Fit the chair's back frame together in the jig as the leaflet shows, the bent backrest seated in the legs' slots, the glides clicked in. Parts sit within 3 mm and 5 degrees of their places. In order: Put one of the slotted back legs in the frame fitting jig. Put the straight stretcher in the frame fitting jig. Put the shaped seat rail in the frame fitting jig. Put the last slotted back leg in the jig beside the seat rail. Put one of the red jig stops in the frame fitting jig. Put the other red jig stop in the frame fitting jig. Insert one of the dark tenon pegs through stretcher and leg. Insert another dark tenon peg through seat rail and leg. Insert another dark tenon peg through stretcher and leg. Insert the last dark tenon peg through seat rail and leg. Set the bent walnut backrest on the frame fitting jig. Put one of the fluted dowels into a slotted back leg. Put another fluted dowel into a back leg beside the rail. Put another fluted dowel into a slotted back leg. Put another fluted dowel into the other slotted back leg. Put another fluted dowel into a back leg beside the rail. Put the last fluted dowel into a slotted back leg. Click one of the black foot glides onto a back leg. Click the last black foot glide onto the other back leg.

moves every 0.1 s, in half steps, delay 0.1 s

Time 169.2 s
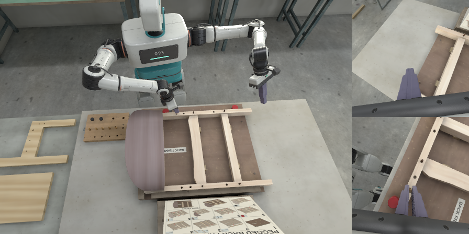C562 R505754399526596509532500405008e419660384 L618716390532587462423500436000e613680486

R500512500
R498514500
hold
hold
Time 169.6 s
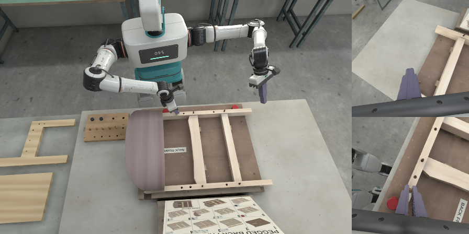C562 R505756400527596508532500405008e420661383 L618716390532587462423500436000e613680486

R498510500
hold
hold
R498506500
R500502500500500500516
R500500500
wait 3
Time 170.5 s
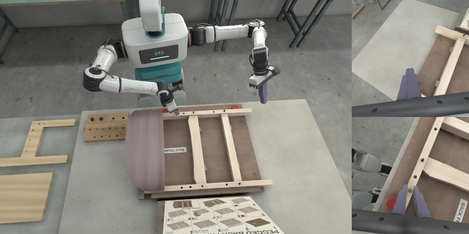C562 R505756400527596509532500405024e419661383 L618716390532587462423500436000e613680486

hold
R500496500
R500482500
R500468500499500504500
R498474500496500514500
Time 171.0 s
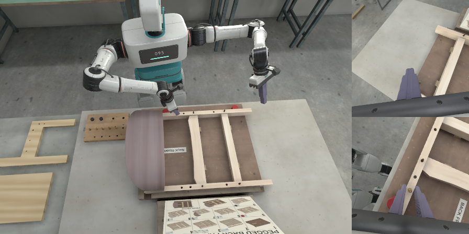C562 R505754400527596509532500405024e419660384 L618716390532587462423500436000e613680486

R496492499493500523500
R496500497490500527500
R496502497490500527500
R498502500493500523500
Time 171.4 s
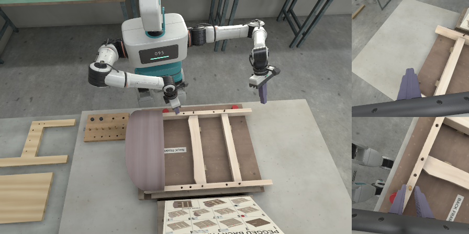C562 R505751399512599504532500405024e428656386 L618716390532587462423500436000e613680486

R498500500494500515500
hold
R498500500500500502500
hold
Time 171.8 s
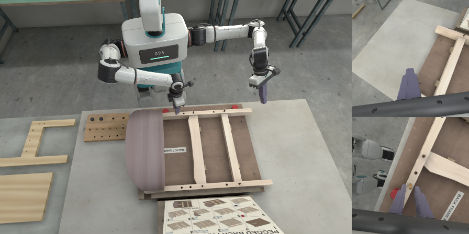C562 R504751399500600500532500405024e436654389 L618716390532587462423500436000e613680486

R502502500500500500476
hold
R500500500
hold
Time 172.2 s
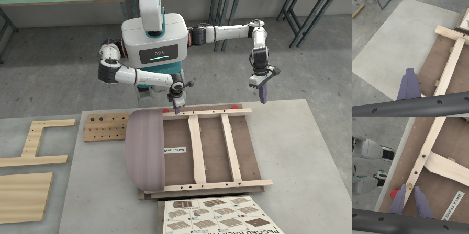C562 R504751399500600500532500405021e436654389 L618716390532587462423500436000e613680486

hold
hold
R500504498
R500512498
R500518500
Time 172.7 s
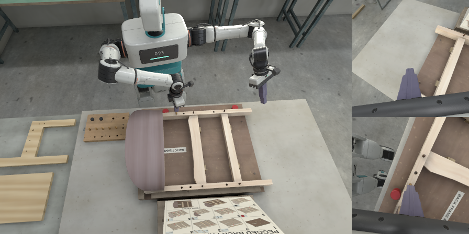C562 R504752399500600500532500405000e436655388 L618716390532587462423500436000e613680486

R498518502
R496526501e508502501
R496532499e508508499
R496534499
